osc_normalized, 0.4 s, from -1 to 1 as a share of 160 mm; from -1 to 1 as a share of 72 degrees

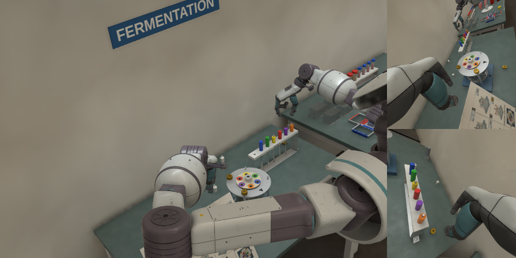R 841 -471 204, 0 0 -100, 70 71 0, 23, tips 22 27 153, 22 89 155, 9 54 93. L 582 247 328, -1 0 -100, -67 74 1, 18, tips 21 -31 153, 23 -85 155, 9 -54 93. Base. Camera -386 929 1378, 70 -46 -55, -61 -78 -12

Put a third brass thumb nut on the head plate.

[0.006, -0.001, -0.516, 0.000, 0.000, 0.000, 0.61, 0.000, 0.000, 0.000, 0.000, 0.000, 0.000, 0.000, 0.000, 0.000, 0.000, 0.000, 0.000, 0.000, 0.000, 0.000, 0.69, 0.000, 0.000, 0.000, 0.000, 0.000, 0.000, 0.000, 0.000, 0.000, 0.000, 0.000, 0.000]
